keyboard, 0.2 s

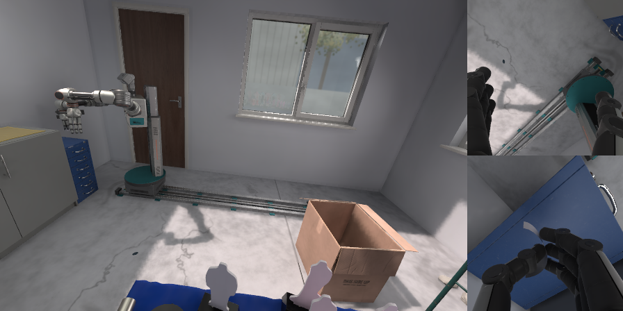R -1614 597 1795, 1 100 0, 78 0 -63, 0, tips 0 -8 143, 23 3 145, 0 7 146, -23 3 145. L -1069 419 1271, 0 100 0, -52 0 86, 126, tips 0 76 145, 23 -74 147, 0 -74 147, -23 -74 147. Base. Camera 1342, 4 38 93, 100 -10 0

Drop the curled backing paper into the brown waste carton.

B -34 24 2.3
